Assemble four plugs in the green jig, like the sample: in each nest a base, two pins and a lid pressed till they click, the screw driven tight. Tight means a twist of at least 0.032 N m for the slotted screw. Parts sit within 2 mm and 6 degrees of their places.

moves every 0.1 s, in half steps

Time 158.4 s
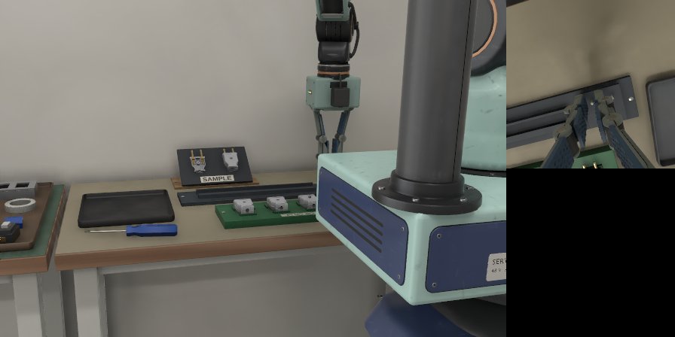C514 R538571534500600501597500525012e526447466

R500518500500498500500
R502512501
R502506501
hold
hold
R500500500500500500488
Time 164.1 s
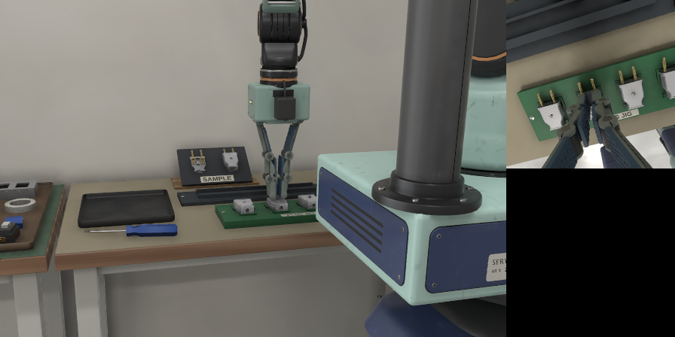C514 R510570491500600500597500523005e515432437

R500504500
R500504500
R500502500
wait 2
R500502500500500500510
R500502500500500500506
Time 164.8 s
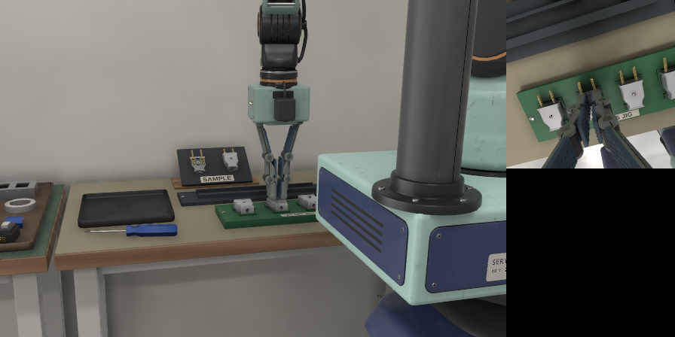C514 R510571491500600500597500523006e515432437

hold
hold
hold
hold
R500490500
R503478503
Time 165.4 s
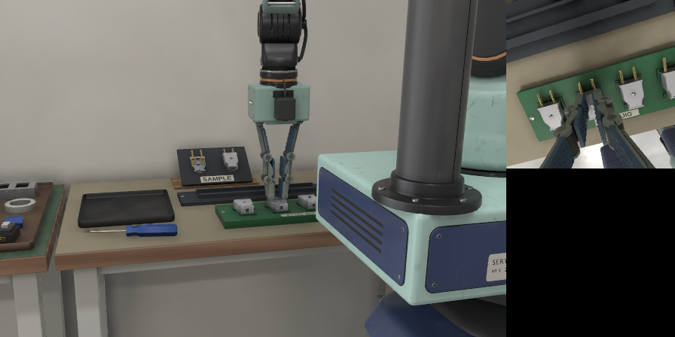C514 R510570491500600500597500523012e516432437

R521470528e510492501
R545470557e515500521
R562478578e520508542
R572486589e522518558
R574496594
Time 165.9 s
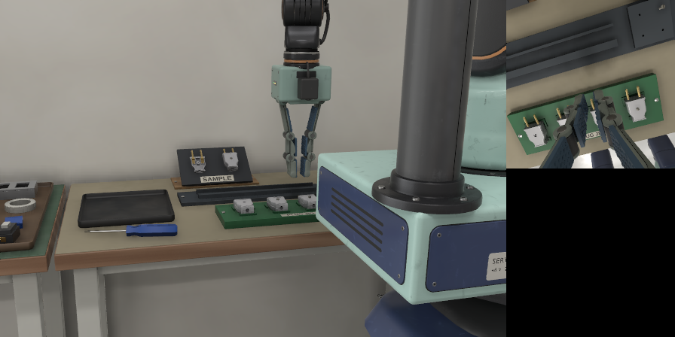C514 R522563506500600500597500523012e520432444

R576502597
R574508594
R572512589
R559516574
R545518555
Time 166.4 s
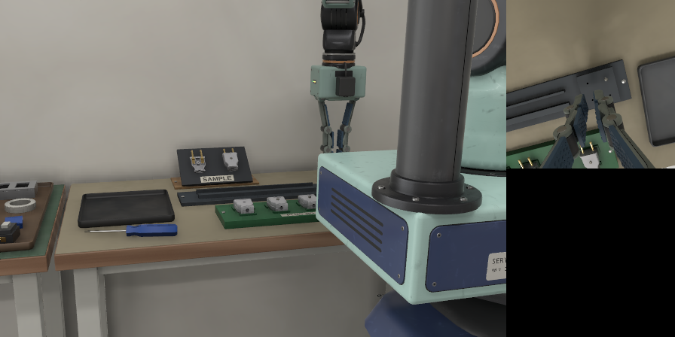C514 R541566531500600500597500523012e528443463

R530518537
R515516521
hold
R501502502
R500498500500500500500
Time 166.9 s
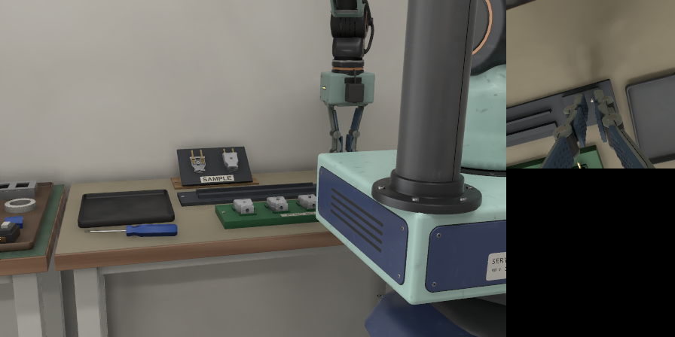C514 R545569536500600500597500523012e531447468

hold
R500500500
R500502500
R500512500500498500500
R500520500500496500500e492512506
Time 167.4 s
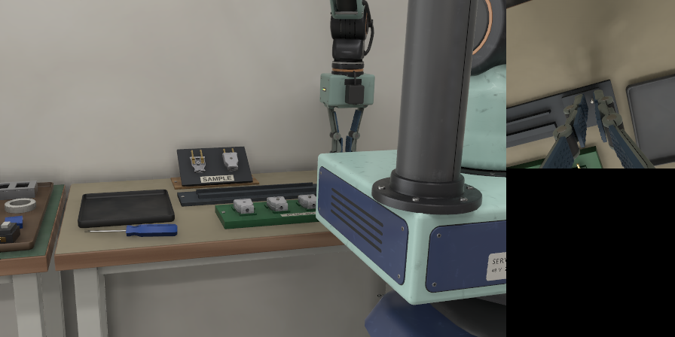C514 R545570536500600500597500524012e531447468

R500522500500496500500
R498518499
R500510500
R500506500
R500502500
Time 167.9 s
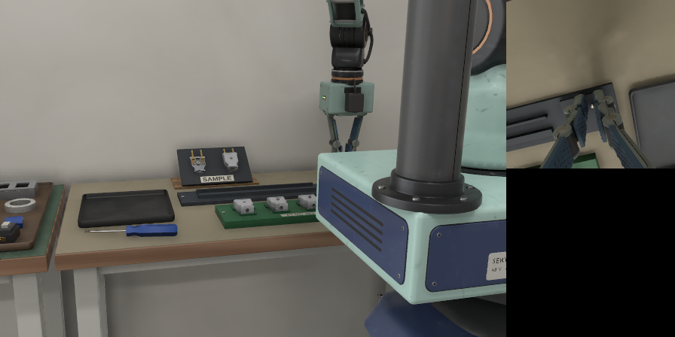C514 R545574536500600500597500526012e530449469

hold
R500500500500500500488
R500500500
hold
R500500500
hold
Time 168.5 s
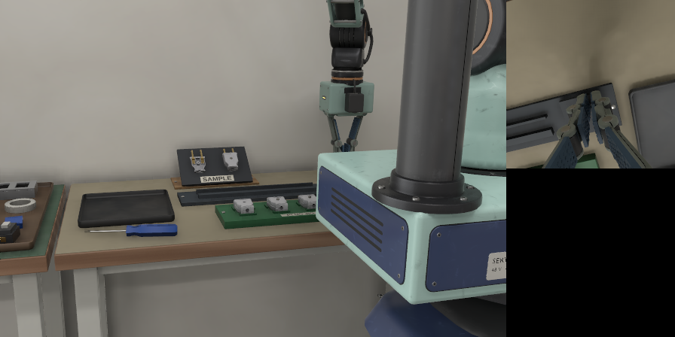C514 R545574536500600500597500526005e530450470

hold
R500486500
R495472497
R474462474
R451464452
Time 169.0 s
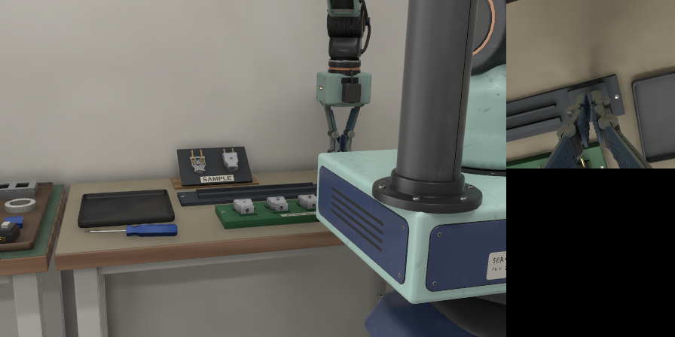C514 R542568533499600500597500526005e529446466

R431468434
R421474423
R416480418
R414486417498502499500e463472428
R411490414
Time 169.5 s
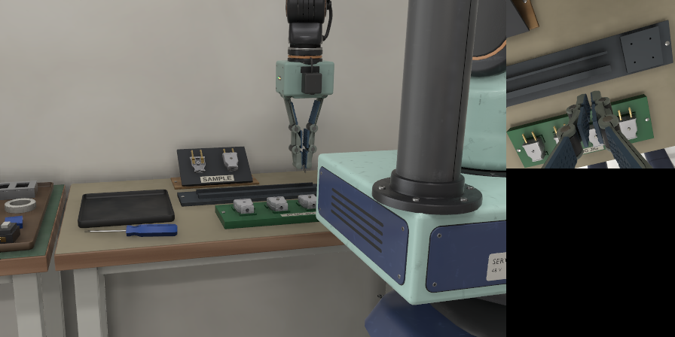C514 R520562511500600501597500525005e520435448

R411494414
R414500417
R418506420500502500500
R429510432
R445514448
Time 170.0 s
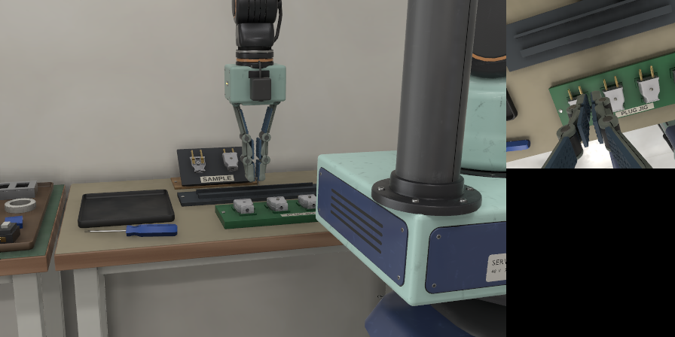C514 R498563490501600501597499524005e513431431

R467516467
R482514483
R492508492
hold
hold
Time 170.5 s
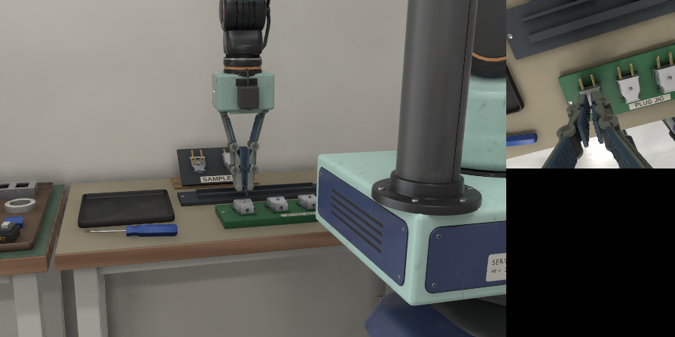C514 R495566487500600500597500524005e511432429

hold
R499508502499498502500
R500516500e490508508
R500516500e488510505
R498510499
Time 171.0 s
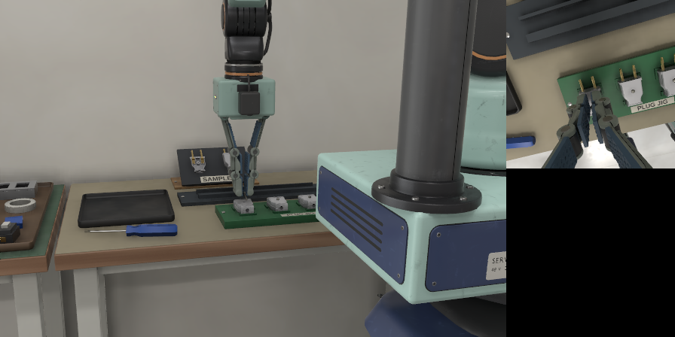C514 R495568487500600500597500525005e510433431

R500508500
R500506500
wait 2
R500500500
R500498500
hold
R500500500
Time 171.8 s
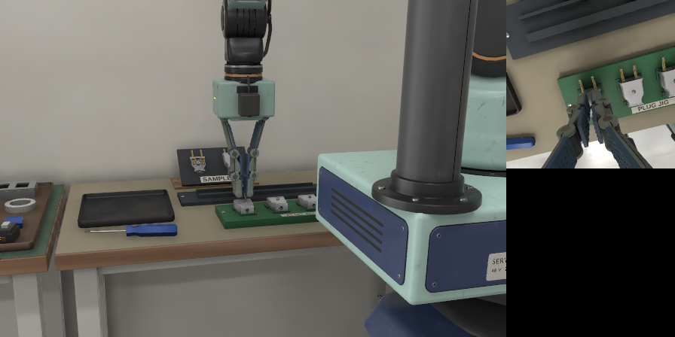C514 R495568487499600500597500525005e510433431

R500504500
hold
R500504500
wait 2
R502500501
R501498502
hold
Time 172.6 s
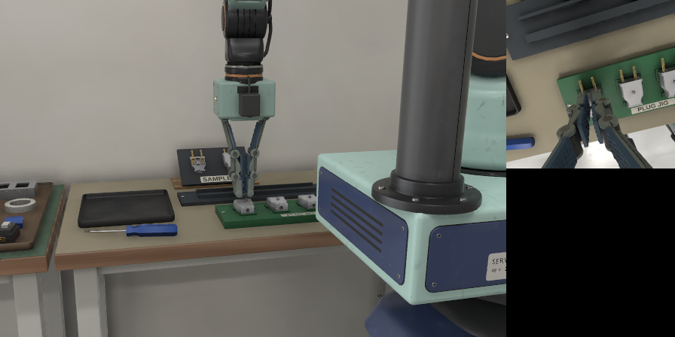C514 R495569487499600500597500525005e510433431

R500500500
R500504500
hold
R500504500
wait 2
R500500500
R500498500
hold
R501502498
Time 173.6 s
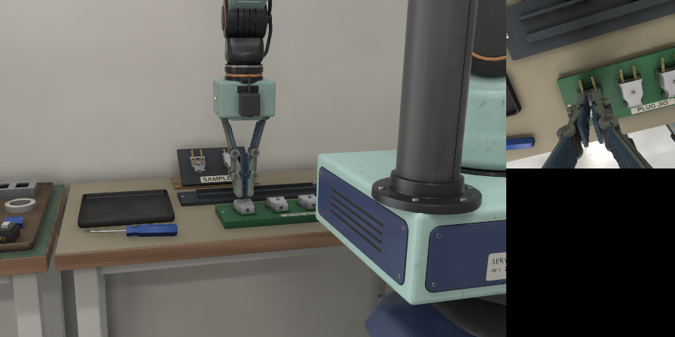C514 R495568487499600500597500525005e510433431

R500504500
R500504500
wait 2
R500500500
R500498500
hold
R500502500
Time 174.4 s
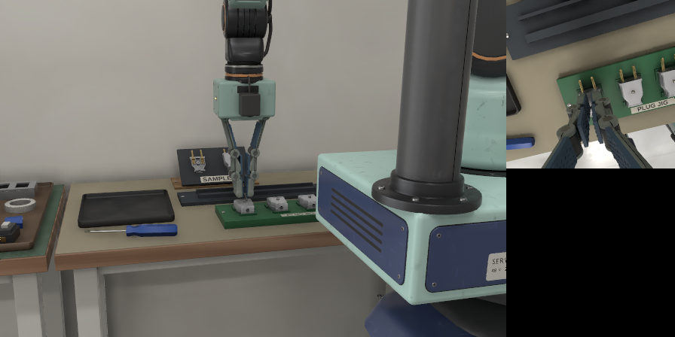C514 R495568487499600500597500525005e510433431

R500504500
R500504500
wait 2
R500500500
R500498500
hold
R500502500
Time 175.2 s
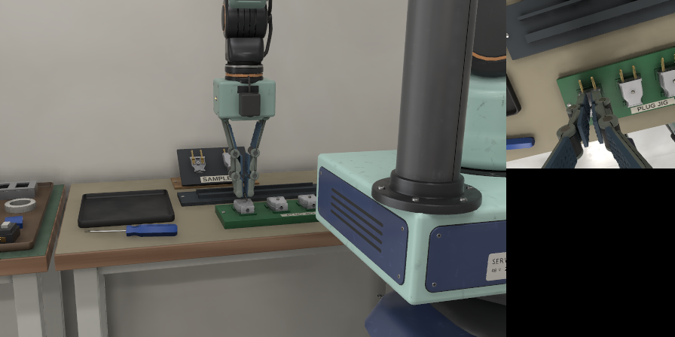C514 R495568487500600500597500525005e510433431

R500504500
R500504500
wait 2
R500500500
R498496499
R498486499
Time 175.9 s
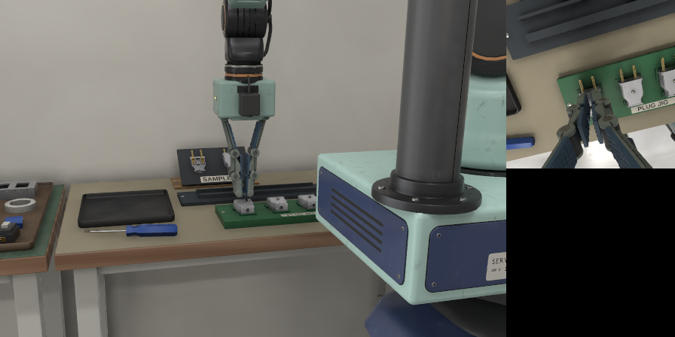C514 R495568487500600500597500525005e510433431

R500480500
R500486500
R500494500
hold
hold
R500508500500498500500
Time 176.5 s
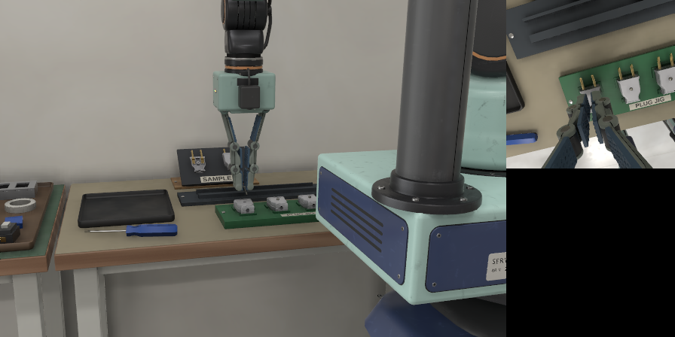C514 R495565487500600500597500525005e511431429

R500516500
R500516500
R500512500
R500508500
R500506500
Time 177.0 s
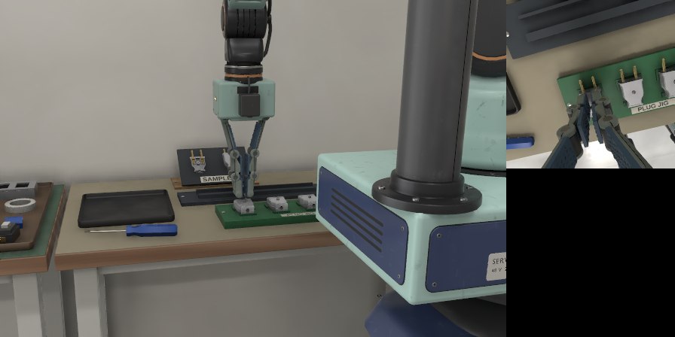C514 R495569487500600500597500525005e510433431

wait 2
R500500500
R500498500
hold
R500500500
R500504500
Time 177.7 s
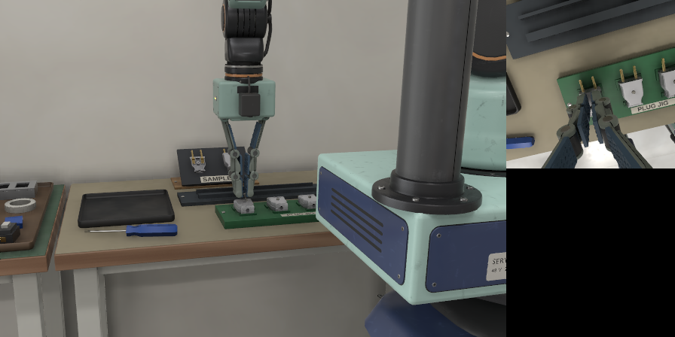C514 R495569487500600500597500525005e510433431

R500506500
R500504500
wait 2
R500500500
R500498500
hold
R502500501
R500504500
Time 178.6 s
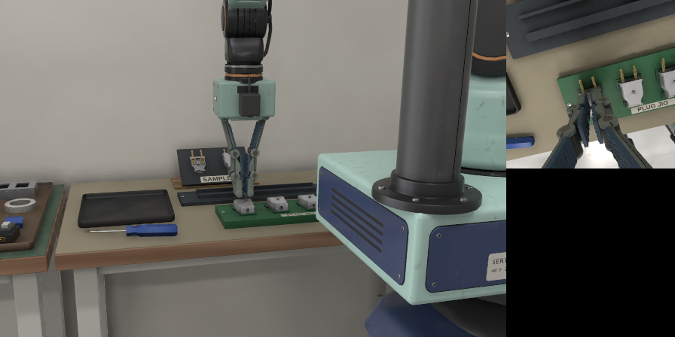C514 R495568487499600500597500525005e510433431

R500506500
hold
hold
R498500499
R498498499
hold
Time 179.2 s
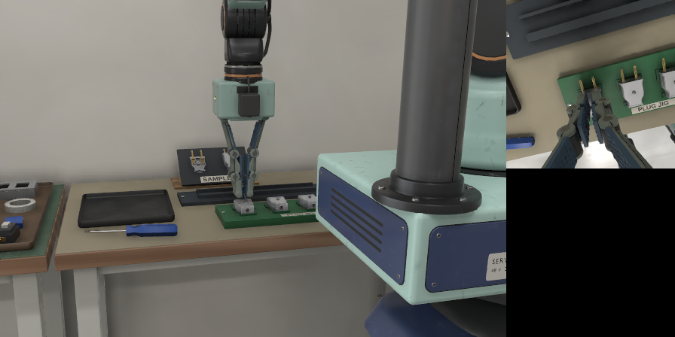C514 R495568487500600500597500525005e510433431

R500500500
R500504500
R500506500
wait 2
R500500500
R500498500
hold
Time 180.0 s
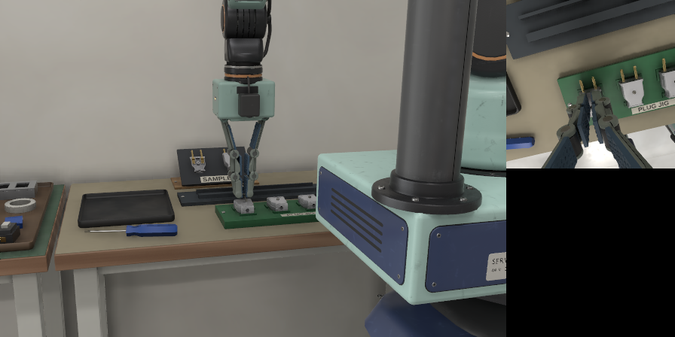C514 R495569487500600500597500525005e510433431

R500500500
R500504500
hold
R500504500
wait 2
R500500500
R502498501
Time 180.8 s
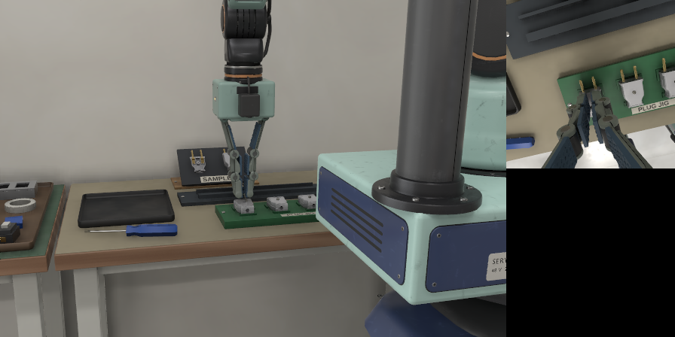C514 R495569487500600500597500525005e510433431

hold
R500500500
R500504500
hold
R500504500
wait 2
R500500500
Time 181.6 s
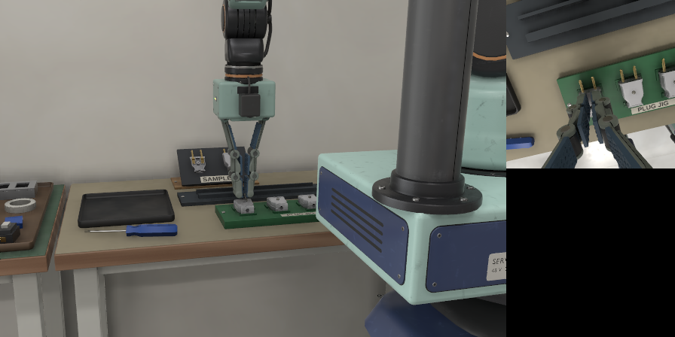C514 R495569487500600500597500525005e510433431

R500496500
R500486500
R501480498
R500486500
R500494500
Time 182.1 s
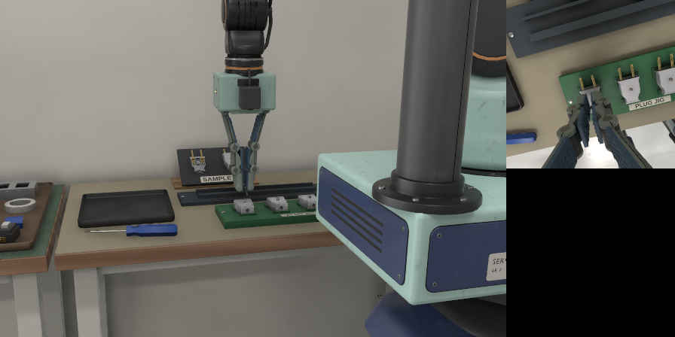C514 R495566487499600500597500525005e511431430

hold
R500500500
hold
R500500500498500508500
R502500501495500517500
R504504501493500525500e544486538
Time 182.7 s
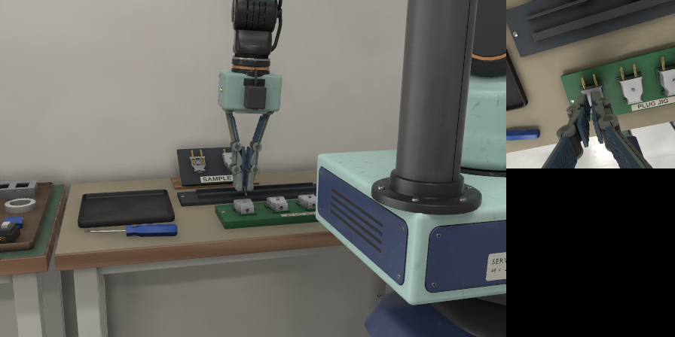C514 R495566487491600498596509525005e515430432

R504506501492500529500
R504506501495500528500
R503506503496500524500
R502508501495500517500
R500506500497500510500
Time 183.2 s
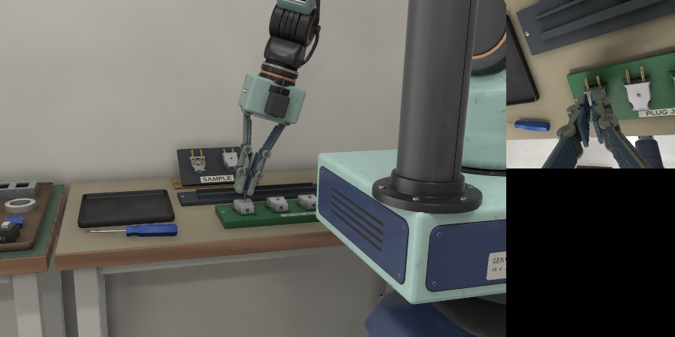C514 R496568487471595494592530524005e526428443

R501504498
hold
hold
hold
R499502502
R498504501
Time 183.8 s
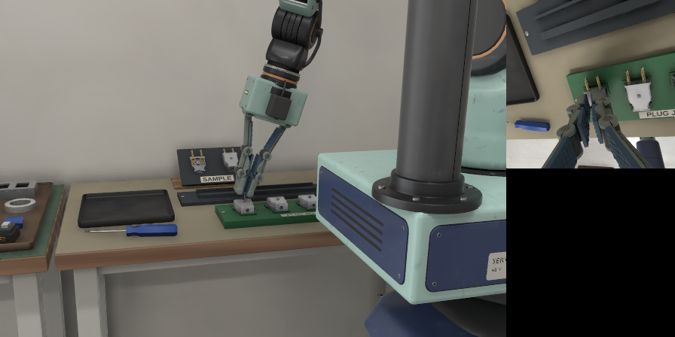C514 R496568487470595494592531524005e527429444

R498506501
R500506500
R502506501
hold
R500504500
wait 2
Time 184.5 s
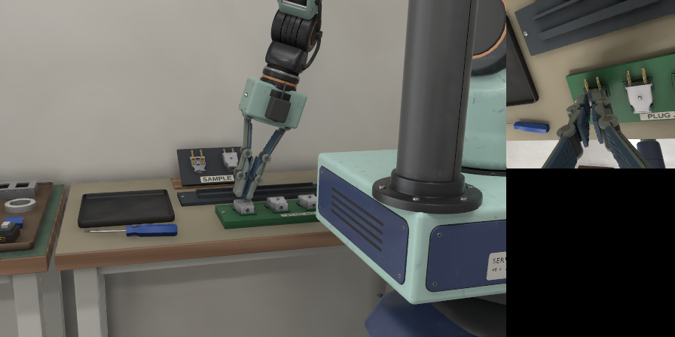C514 R496569487470595494592531524005e527429445

R502502501
R502498501
R502500501
R500502500
hold
R499504502
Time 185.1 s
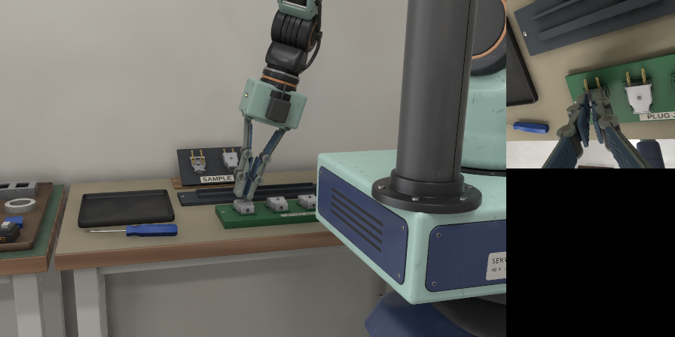C514 R496569488470595494592531524005e527429445

hold
hold
hold
R499500498502500494500
R499500498503500488500
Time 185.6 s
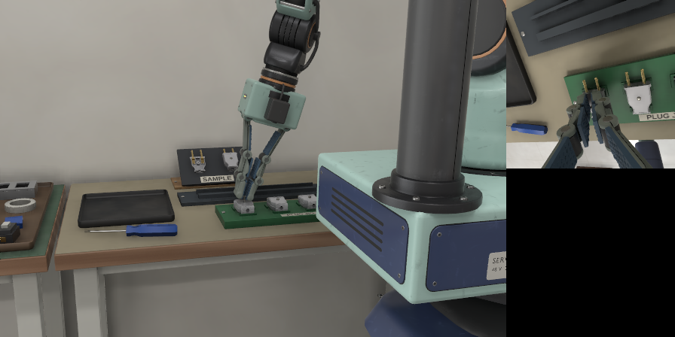C514 R496570487472596494593528525005e526430445

R496500499504500485500
R496500501502500486500
R496500499500500492500
hold
hold
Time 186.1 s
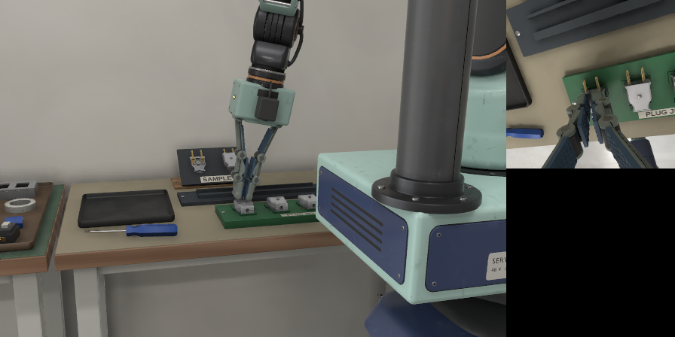C514 R495570487480598495595520525005e521430441

hold
R499500502500500500510
R499500502500500500507
hold
hold
